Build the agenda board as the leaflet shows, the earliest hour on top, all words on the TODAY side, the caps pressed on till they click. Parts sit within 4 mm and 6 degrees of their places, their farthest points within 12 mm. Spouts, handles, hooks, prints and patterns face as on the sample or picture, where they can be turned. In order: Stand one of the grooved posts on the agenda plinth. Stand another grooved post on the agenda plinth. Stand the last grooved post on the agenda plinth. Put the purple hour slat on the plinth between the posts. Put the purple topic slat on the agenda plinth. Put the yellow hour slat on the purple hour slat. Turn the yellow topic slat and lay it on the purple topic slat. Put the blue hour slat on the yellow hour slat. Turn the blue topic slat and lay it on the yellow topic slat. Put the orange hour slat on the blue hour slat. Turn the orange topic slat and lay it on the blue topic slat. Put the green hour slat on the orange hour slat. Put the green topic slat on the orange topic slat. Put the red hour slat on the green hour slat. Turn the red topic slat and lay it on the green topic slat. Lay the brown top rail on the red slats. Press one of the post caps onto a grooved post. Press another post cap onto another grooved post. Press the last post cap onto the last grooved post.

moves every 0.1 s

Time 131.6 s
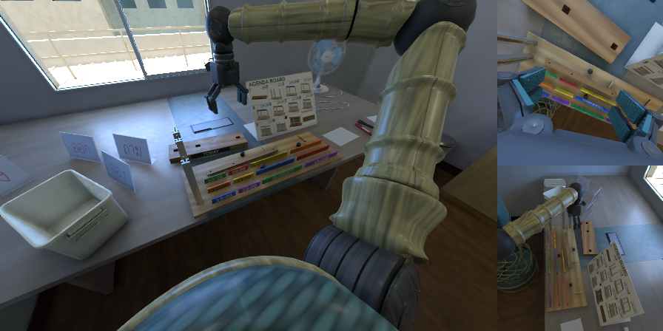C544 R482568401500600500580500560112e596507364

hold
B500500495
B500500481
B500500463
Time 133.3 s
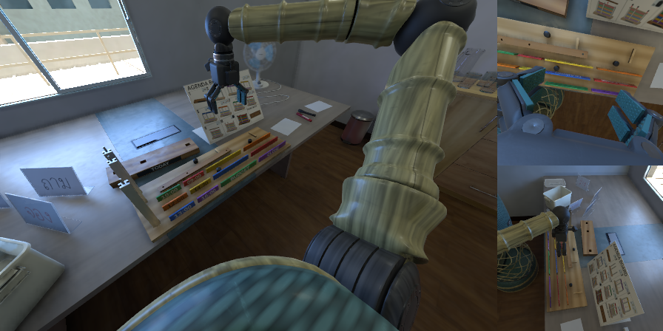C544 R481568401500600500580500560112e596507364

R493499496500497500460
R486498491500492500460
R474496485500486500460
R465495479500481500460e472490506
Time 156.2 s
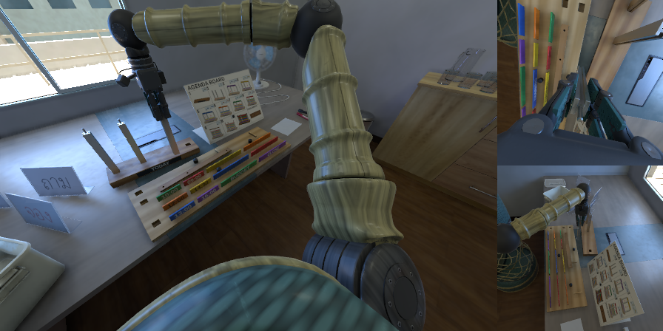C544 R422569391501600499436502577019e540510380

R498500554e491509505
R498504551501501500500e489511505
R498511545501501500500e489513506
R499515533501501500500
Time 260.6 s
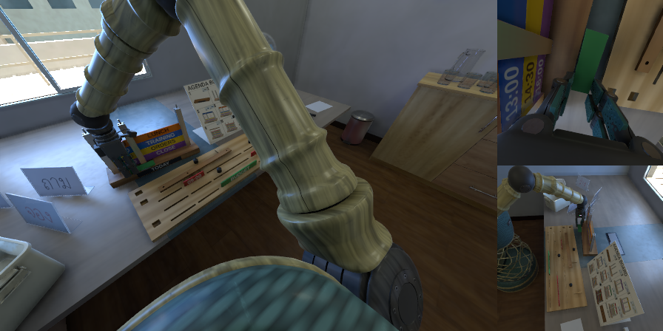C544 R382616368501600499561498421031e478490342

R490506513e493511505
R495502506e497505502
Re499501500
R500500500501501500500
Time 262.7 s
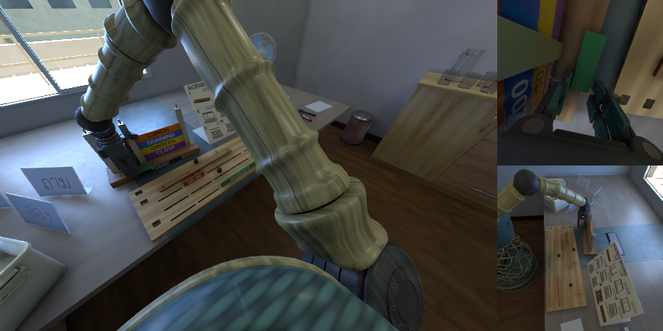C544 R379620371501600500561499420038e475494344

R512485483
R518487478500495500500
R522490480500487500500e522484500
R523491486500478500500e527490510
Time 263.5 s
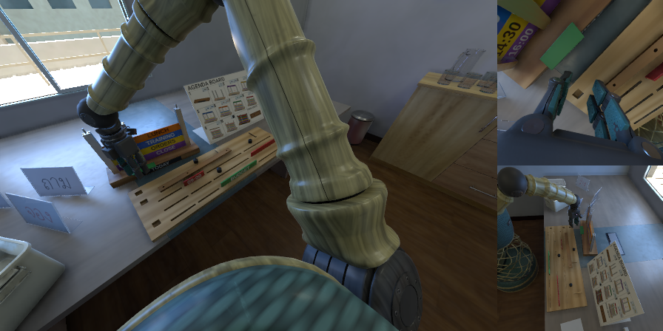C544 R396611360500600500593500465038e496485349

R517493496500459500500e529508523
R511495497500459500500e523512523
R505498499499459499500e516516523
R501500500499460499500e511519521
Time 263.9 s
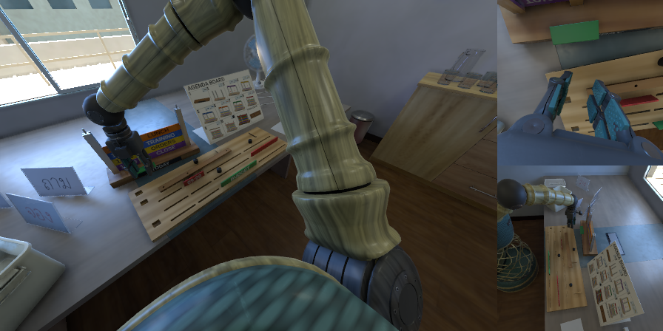C544 R402609359500600500594500534038e506490359

R500501500500460500500
R500500500500459500500e509519519
R500499500500459500500
R500500500500459500500e507519517
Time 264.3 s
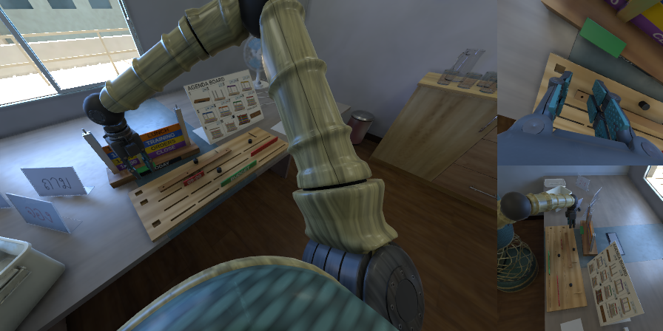C544 R402608359500600500563500578038e510498368

R499500499500459500500
R500500500500459500500e506519515
R500500500500460500500
R500501500500460500500e505518513
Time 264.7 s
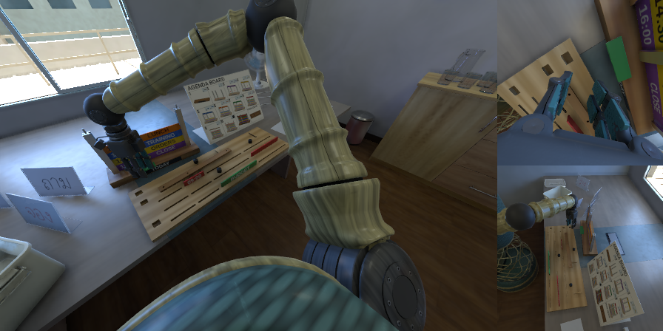C544 R402608359500600500498500600038e513506374

R500500499501459500500
R498503501506463503500e505510507
R496508504514470507500
R494511508521480512485e507489495
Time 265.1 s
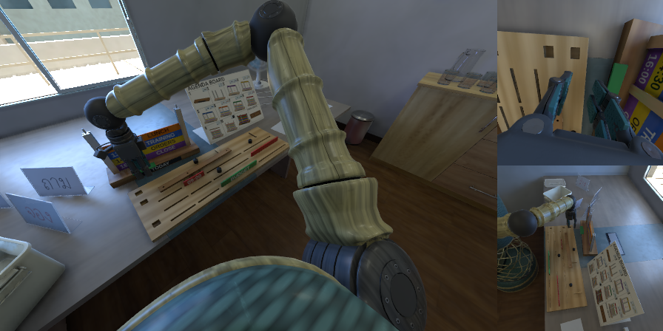C544 R401610360494599509446489583038e515510377

R493512509525491517500e502478486
R493513508526498519500e488460470
R493512507524500519500e474453458
R494510506521500517500e467461458
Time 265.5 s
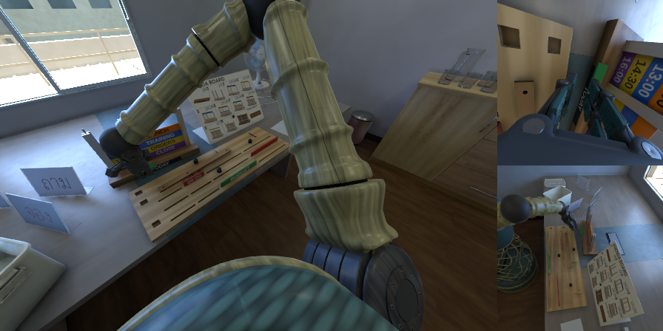C544 R398616364468585542448447567023e510496366

R496511507519500515500e469483474
R496510508518500514500
R494510508516501513500
R492508509510501509500
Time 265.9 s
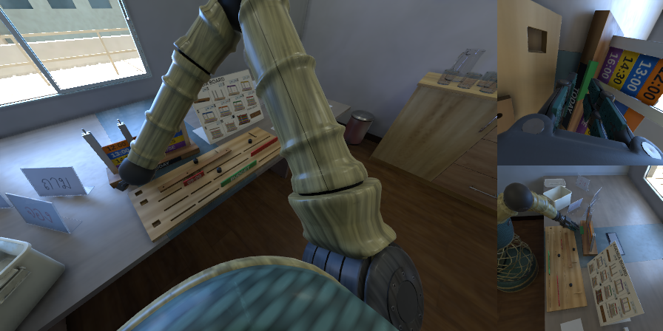C544 R396620367452562562461422549023e499496361

R492506509504500504500
R493504510
R493504510
R493504510
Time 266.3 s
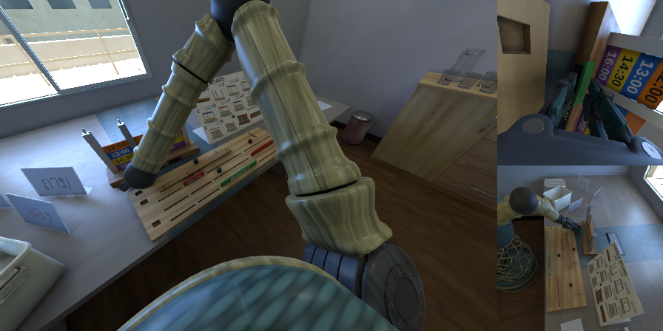C544 R392623371450558564464419546023e496500363

R494503508
R496502505
hold
hold
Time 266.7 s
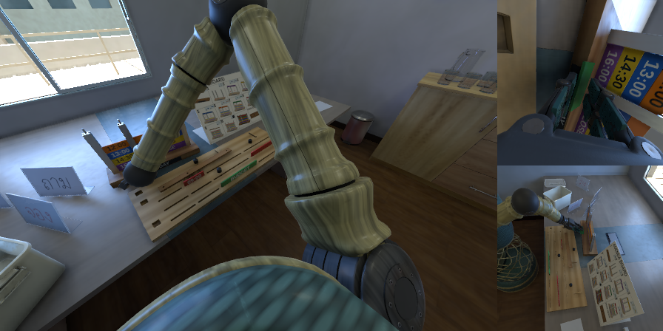C544 R391624374450558564464419546023e496501364

hold
R500500499500500501476
hold
R500500500
hold
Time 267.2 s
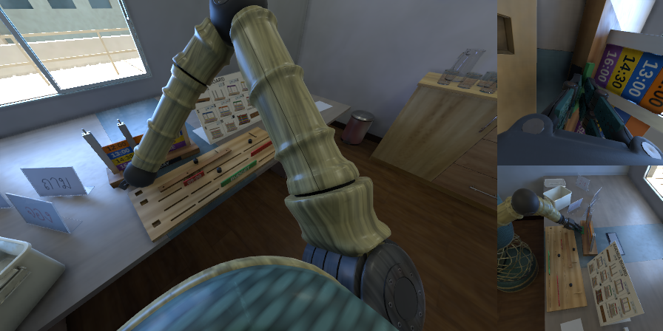C544 R390624374449558564465418546008e496501364

R500498500
R500492500
R500487500
R501483499500500499500
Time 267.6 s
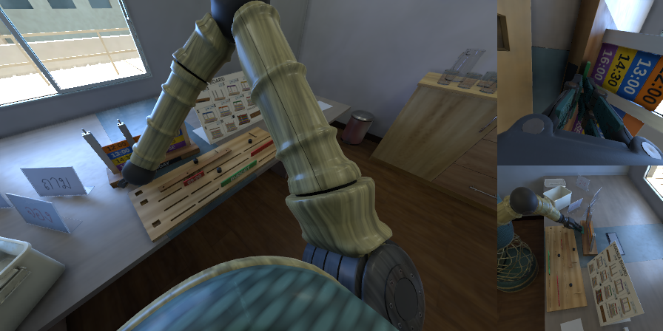C544 R391621374449558564465418546006e497499363

R502481497497500497500
R503480492492501494500
R506479488488501490500
R507480485485500488500e519478488
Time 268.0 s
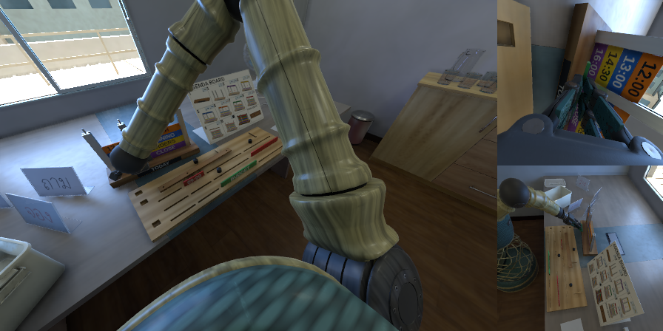C544 R392613371456568558458427554005e502488356

R507481483482500487500e526495506
R508482482480500486500e529512522
R510481479479500484500e527524531
R511479478478500483500e519525527
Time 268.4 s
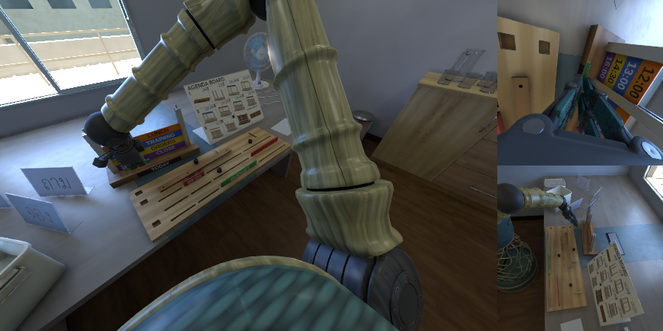C544 R396604363473589536446455571005e513491363

R511479478477500482500e509521520
R510479477477499482500e501519515
R508483481481499486500e497515511
R506489488487500490500e496511507
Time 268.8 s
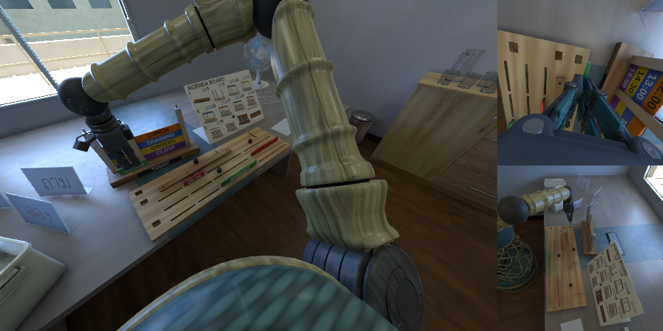C544 R400595353495600506439493579005e515499369

R503494495
R501498498498500498500
hold
hold
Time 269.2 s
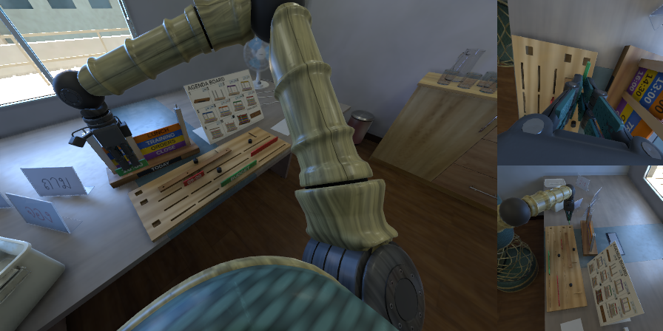C544 R401593352500600500439500579005e515500370

hold
hold
R496495502
R492489506499500499500
R486479511
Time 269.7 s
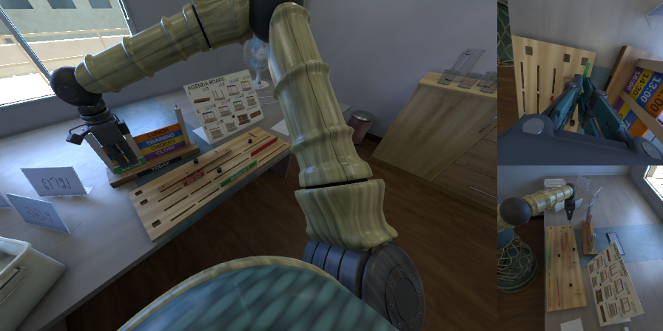C544 R400591353501600499439501579005e514500370

R481471516499500499500
R477464518498500498500e484501496
R474462519498500498500e480502495
R473462521498500498500e477501493
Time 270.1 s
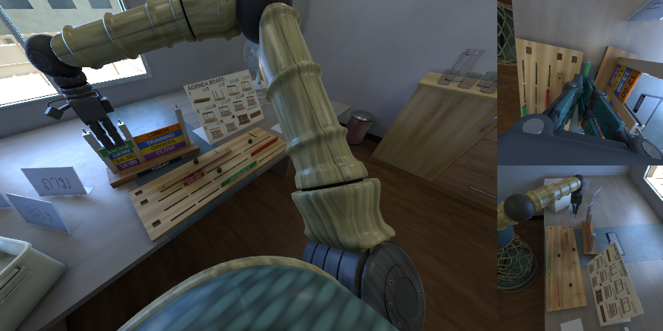C544 R390576361503600496439505579005e507500367

R473463522498500499500e475501491
R472468526499500499500e471504491
R471474529499500499500e467509491
R471485531e466513493
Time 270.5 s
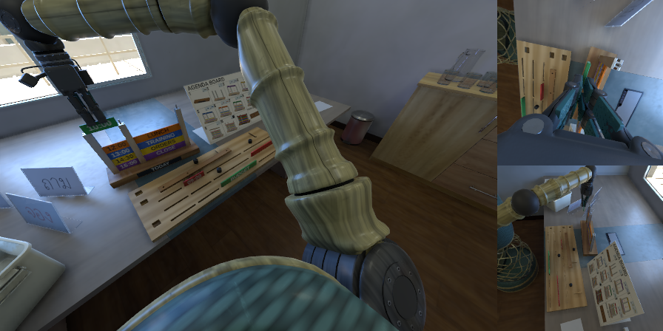C544 R378562373505600493439509579005e494502364

R474496530e469516495
R483506522
R492511511
R498507503
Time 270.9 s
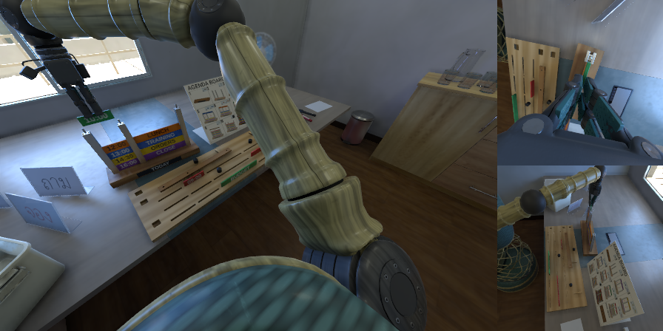C544 R370563382506600492439509579005e485508362

R500502501
hold
hold
R500506499500501500500
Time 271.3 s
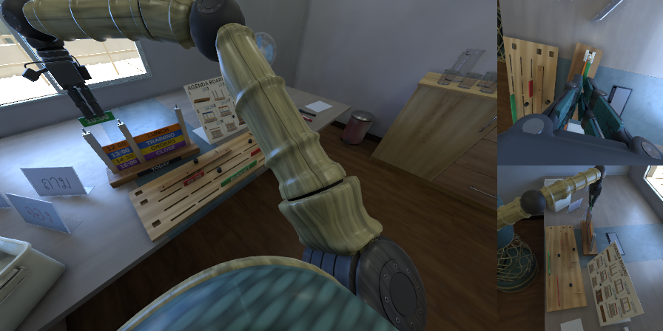C544 R370564382505600493439509579005e485508363

R500511499
R500513499500501500500
R500512500
R500510500
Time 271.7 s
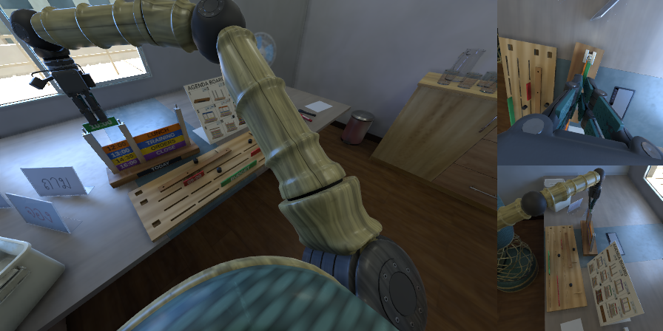C544 R370569382505600493440509580005e485509364

R500509499
hold
hold
R500499500
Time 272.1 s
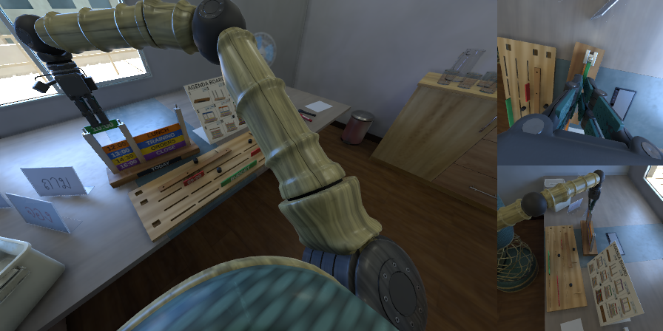C544 R370571382505600493440509580005e485509364

hold
R500501500
R500504499
R500509499501500500500
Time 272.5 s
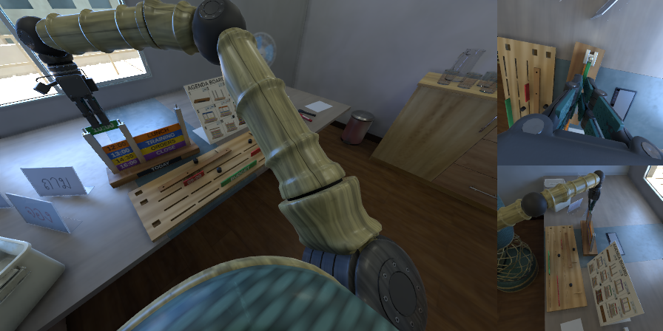C544 R370572382505600493440509580005e485510364

R500518499501499500500e501507505
R501523499e502510508
R501523500
R500520500
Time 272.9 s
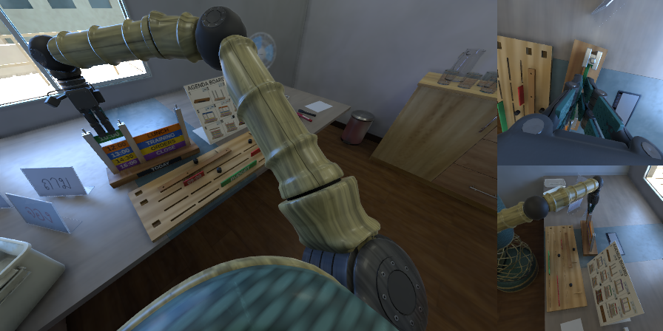C544 R370581382505600494439508579005e486513367

R500514500
R500509500
R500504500
hold
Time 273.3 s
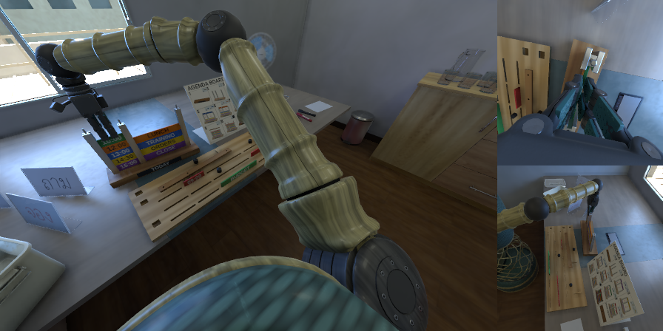C544 R370585382505600494439508579005e485515368

hold
R500502500500500500518
hold
hold
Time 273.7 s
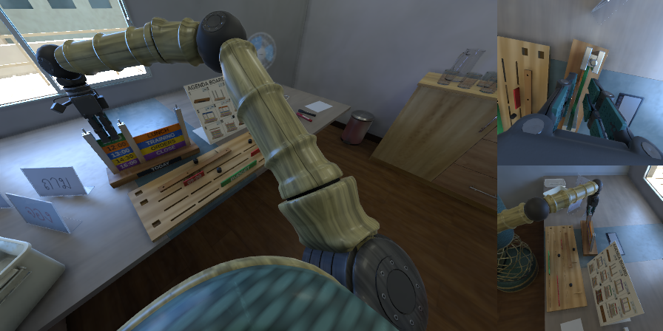C544 R370586382505600494439508579024e486515368

R500499499
R500495499
R500489500
R503483496
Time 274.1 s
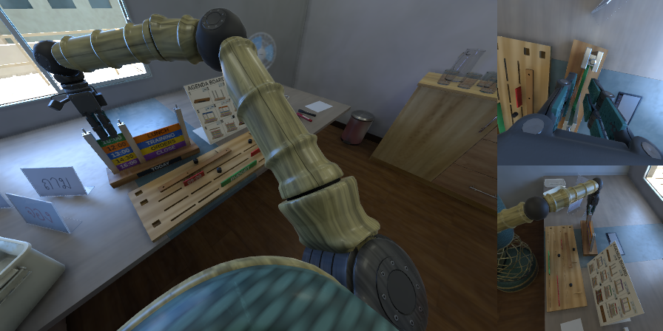C544 R370583382505600494439508579024e486514367

R509478488
R517480478e519483499
R525488468e527482502
R533498465e533482503
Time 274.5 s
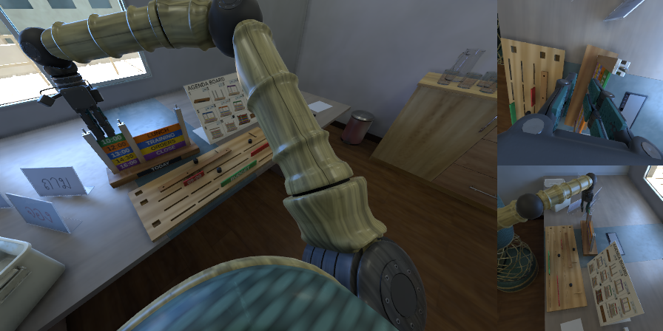C544 R379576371504600494439507579024e494506367

R539502469500499500500e538484505
R544507479500499500504e541489508
R547513491500499500500e544495511
R549517499500499500500e546499513
